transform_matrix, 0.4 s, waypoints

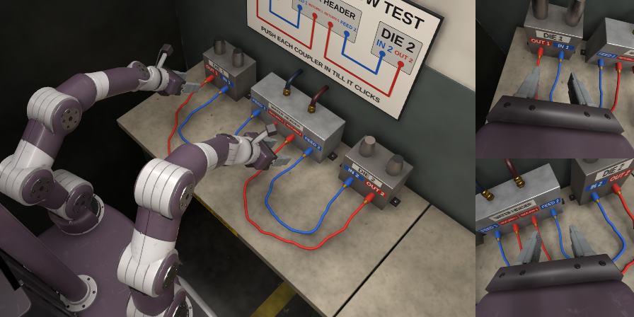R 555 -85 154, 74 -13 -66, -19 -98 -2, 57. L 550 294 155, 75 1 -66, 1 -100 -1, 56. Base. Camera 41 -517 1117, 36 43 -83, 72 -69 -4
right matrix: 0.648 -0.186 0.739 0.555 -0.138 -0.982 -0.126 -0.085 0.749 -0.021 -0.662 0.154; gripper: 0.057
left matrix: 0.664 0.013 0.748 0.550 0.003 -1.000 0.015 0.294 0.748 -0.007 -0.664 0.155; gripper: 0.056
base: 0.000 0.000 0.000

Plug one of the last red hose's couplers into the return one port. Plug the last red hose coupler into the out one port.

right matrix: 0.648 -0.187 0.739 0.553 -0.138 -0.982 -0.128 -0.085 0.749 -0.019 -0.662 0.155
left matrix: 0.665 0.013 0.747 0.548 0.003 -1.000 0.014 0.294 0.747 -0.007 -0.665 0.155
